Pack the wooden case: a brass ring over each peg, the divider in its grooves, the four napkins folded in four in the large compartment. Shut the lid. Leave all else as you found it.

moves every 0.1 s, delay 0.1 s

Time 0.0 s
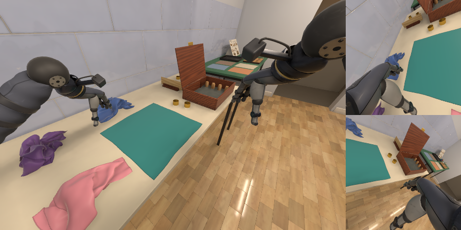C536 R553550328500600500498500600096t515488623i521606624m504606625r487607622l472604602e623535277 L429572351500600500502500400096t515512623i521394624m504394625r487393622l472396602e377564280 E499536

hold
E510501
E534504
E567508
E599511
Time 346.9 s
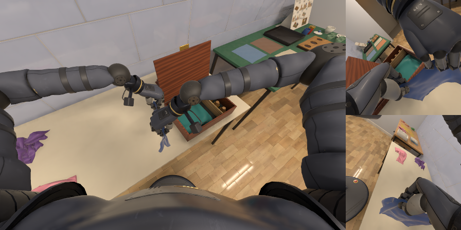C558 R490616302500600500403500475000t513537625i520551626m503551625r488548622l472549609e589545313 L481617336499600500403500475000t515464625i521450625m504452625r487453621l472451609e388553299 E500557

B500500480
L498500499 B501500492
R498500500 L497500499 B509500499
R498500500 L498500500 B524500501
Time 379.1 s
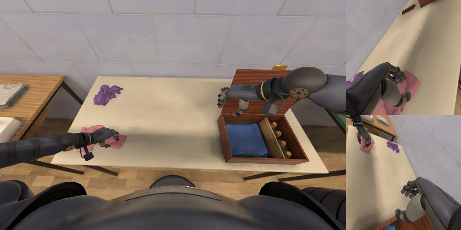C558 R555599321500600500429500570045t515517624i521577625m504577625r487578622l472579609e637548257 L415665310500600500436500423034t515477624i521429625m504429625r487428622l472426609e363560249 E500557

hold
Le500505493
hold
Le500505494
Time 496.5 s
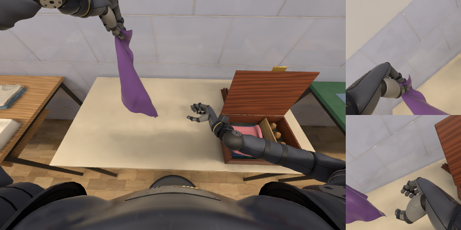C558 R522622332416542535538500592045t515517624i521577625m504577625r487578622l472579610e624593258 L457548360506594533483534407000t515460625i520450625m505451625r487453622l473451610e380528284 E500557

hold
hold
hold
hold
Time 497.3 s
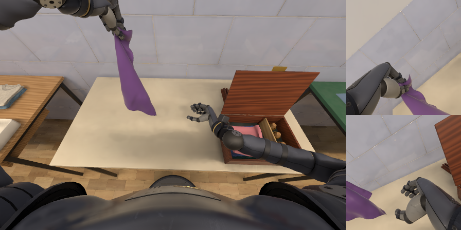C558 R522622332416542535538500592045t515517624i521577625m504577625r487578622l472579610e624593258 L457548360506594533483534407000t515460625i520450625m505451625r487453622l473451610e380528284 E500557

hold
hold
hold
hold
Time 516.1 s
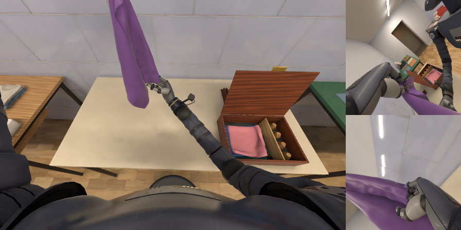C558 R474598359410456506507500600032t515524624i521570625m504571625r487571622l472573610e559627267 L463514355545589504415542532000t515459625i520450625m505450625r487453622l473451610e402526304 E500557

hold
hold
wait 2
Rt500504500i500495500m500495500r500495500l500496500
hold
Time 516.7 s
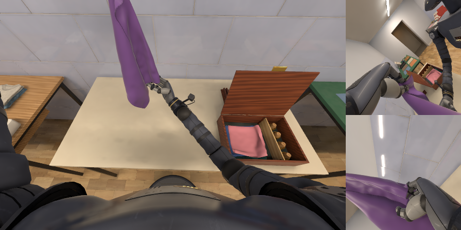C558 R474598359410456506507500600030t515524624i521569625m504570625r487570622l472572610e559627267 L463514355545589504415542532000t515459625i520450625m505450625r487453622l473451610e402526304 E500557

Rt500504500i500495500m500495500r500495500l501495499
Rt500503500i500495500m500495500r500495500l501494499
Rt500503500i500495500m500495500r500495500l500494500
Rt500503500i500495500m500495500r500494500
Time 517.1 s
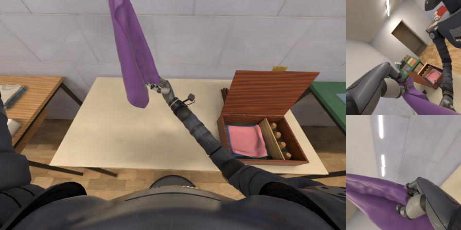C558 R474598359410456506507500600020t515528624i521563625m504563625r487564622l473566609e559627267 L463514355545589504415542532000t515459625i520450625m505450625r487453622l473451610e402526304 E500557

Rt500504500i500495500m500495500r500494500l500496500
Rt500504500i500495500m500495500r500494500l500495500
Rt500504500i500495500m500495500r500494500l500495500
Rt500504500i500494500m500495500r500494500l500495500
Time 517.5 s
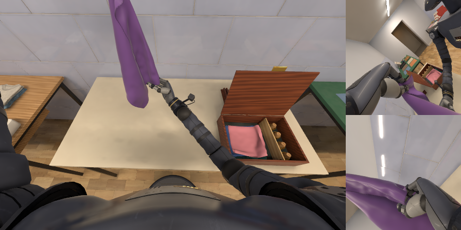C558 R474598359410456506507500600008t515533624i521556626m504556625r487556622l472559609e559627267 L463514355545589504415542532000t515459625i520450625m505450625r487453622l473451610e402526304 E500557

Rt500504500i500494500m500495500r500494500l500495500
Rt499504500i500494499m500495500r500494500l500495500
Rt499504500i500494498m500495500r500495499l500495500
Rt500505500m500495500l501495500
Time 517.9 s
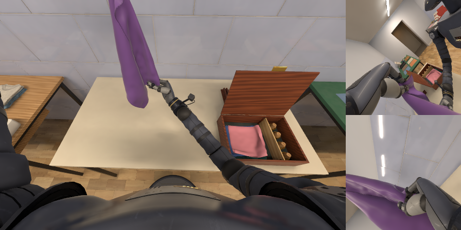C558 R474598359410456506507500600000t515537624i521550626m504551626r487549622l472553609e559627267 L463514355545589504415542532000t515459625i520450625m505450625r487453622l473451610e402526304 E500557

Rt500506500
hold
Rt501513496i499494498m500495498
Rt503524490i498488495m501492495
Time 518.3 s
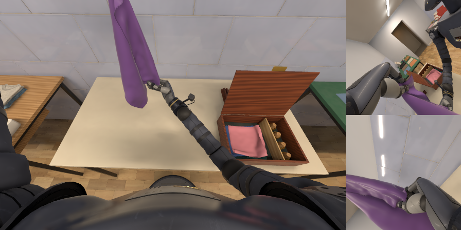C558 R474598359410456506507500600000t515538626i522551626m504549627r487547621l473549609e559627267 L463514355545589504415542532000t515459625i520450625m505450625r487453622l473451610e402526304 E500557

Rt504532485i497483493m501490494
hold
Rt504529486
Ri496483492
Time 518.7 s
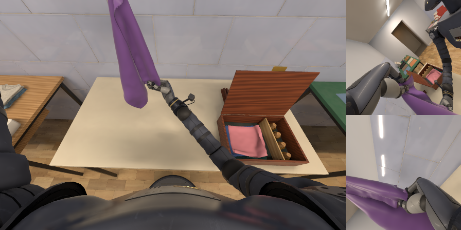C558 R474598359410456506507500600000t514542624i524550626m502547625r487547621l473549609e559627267 L463514355545589504415542532000t515459625i520450625m505450625r487453622l473451610e402526304 E500557

hold
hold
hold
hold
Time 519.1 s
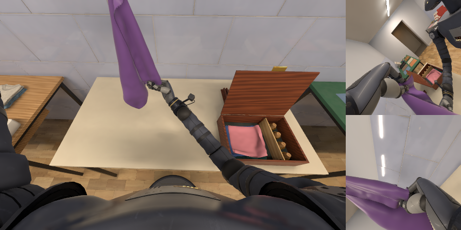C558 R474598359410456506507500600000t513543624i521551626m502547625r487547621l473549609e559627267 L463514355545589504415542532000t515459625i520450625m505450625r487453622l473451610e402526304 E500557

hold
hold
hold
hold
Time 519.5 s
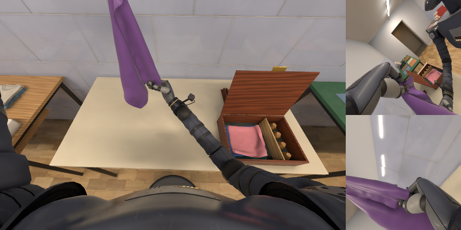C558 R474598359410456506507500600000t513543624i521551626m502547625r487547621l473549609e559627267 L463514355545589504415542532000t515459625i520450625m505450625r487453622l473451610e402526304 E500557

hold
hold
hold
hold
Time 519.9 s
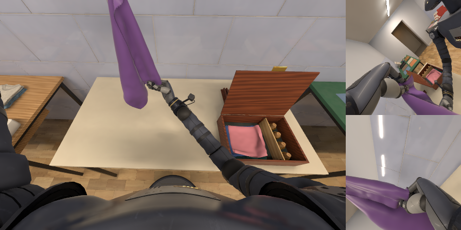C558 R474598359410456506507500600000t513543624i521551626m502547625r487547621l473549609e559627267 L463514355545589504415542532000t515459625i520450625m505450625r487453622l473451610e402526304 E500557

hold
hold
hold
hold
hold
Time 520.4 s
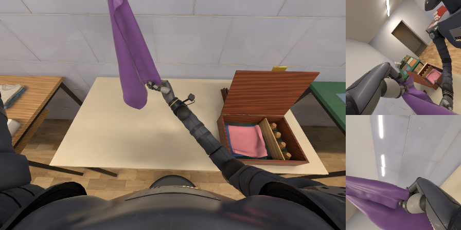C558 R474598359410456506507500600000t513543624i521551626m502547625r487547621l473549609e559627267 L463514355545589504415542532000t515459625i520450625m505450625r487453622l473451610e402526304 E500557

hold
hold
hold
hold
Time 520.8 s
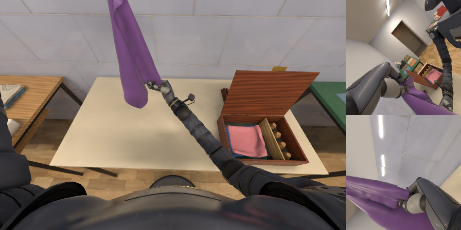C558 R474598359410456506507500600000t513543624i521551626m502547625r487547621l473549609e559627267 L463514355545589504415542532000t515459625i520450625m505450625r487453622l473451610e402526304 E500557

hold
R502499500500500498500 L499501501500498500500e496498497
R505499499500501496500 L497503502499495500500
R509498498499502493500 L495505503499492500500
R511498498498502490500 L494508504499490501500
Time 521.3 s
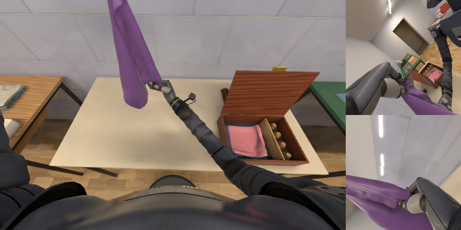C558 R475598359409460507508500600000t513543624i520551626m502547625r487547621l473549609e561627267 L463515356545589505413542527000t515459625i520450625m505450625r487453622l473451610e400526303 E500557

R513497498499502489500 L493509504499489501500
R513497498499503489500 L493510505499489500500
R512497498499503489500 L493510505499488500500
R512497498499503489500 L493510505498488500500
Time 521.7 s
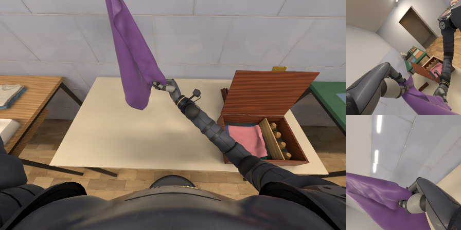C558 R480598358404476512512501599000t513543624i520551626m502547625r487547621l473549609e574624270 L459519358543590511410542512000t515459625i520450625m505450625r487453622l473451610e394529300 E500557

R512497498498503489500 L492510505499488500500
R513497498498502488500 L493510505499488500500
R513497498498502488500 L493509505499488500500e487501488
R513497499499502489500e528474516 L493509506499488500500
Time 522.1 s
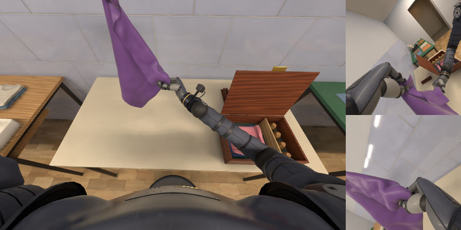C558 R486597358402496517517501599000t513543624i520551626m502547625r487547621l473549609e591613277 L456524361540590518409542491000t515459625i520450626m505450625r487453622l473451610e386532293 E500557

R512497498499502489500e525473515 L493509505499489500500
R511497498498503488500e523473514 L493511505498489500500
R511497500498503488500e519474515 L492512506498488500500
R511495502499502489500e517473515 L492512507499488500500
